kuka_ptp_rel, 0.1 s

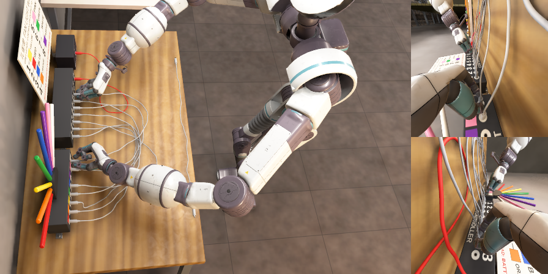R joints 72 40 -87 76 1 4 3, 878 -135 48, 86 6 -51, 0 99 11, 0, tips 23 44 152, 26 70 154, 9 56 79. L joints 73 44 -89 74 12 10 -7, 880 198 47, 86 -5 -50, -1 99 -12, 4, tips 19 -43 152, 25 -78 155, 9 -56 79. Torso joints 541. Base. Camera 693 1027 1608, -19 -50 -85, -98 13 15

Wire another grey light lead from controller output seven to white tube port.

R: PTP_REL {A1 -0.42, A2 0.59, A3 0.40, A4 1.15, A5 -0.12, A6 -0.53, A7 -0.21}
R: GRIP(0.4)
R: SET_thumb({thumb_x -0.5, thumb_y -7.9, thumb_z 3.5})
R: SET_index({index_x -1.4, index_y 7.9, index_z 3.9})
L: PTP_REL {A1 -1.11, A2 0.66, A3 2.06, A4 2.19, A5 0.16, A6 -2.91, A7 -0.77}
L: GRIP(7.5)
L: SET_thumb({thumb_x 0.9, thumb_y 1.2, thumb_z 0.4})
L: SET_middle({middle_x 0.0, middle_y 0.5, middle_z 3.4})
